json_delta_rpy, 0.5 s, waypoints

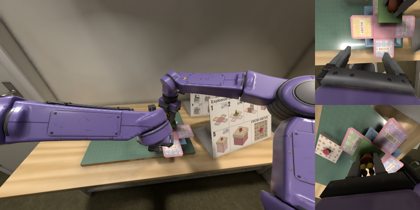R 511 -150 147, 1 0 -100, -77 -64 0, 34. L 380 -61 158, 38 -11 -92, -28 -96 0, 94. Base. Camera 135 -17 538, 78 -16 -61, -20 -98 0

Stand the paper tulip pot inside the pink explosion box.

{"right": {"position": {"x": -37.1, "y": 6.1, "z": -17.6}, "rotation": {"roll": 0.0, "pitch": 0.4, "yaw": 0.0}, "grip": 0.34}, "left": {"position": {"x": -6.9, "y": 91.9, "z": 17.5}, "rotation": {"roll": 0.8, "pitch": 3.2, "yaw": -13.9}}, "base": {"forward": 0.2, "left": 0.0, "turn_left": 0.0}}
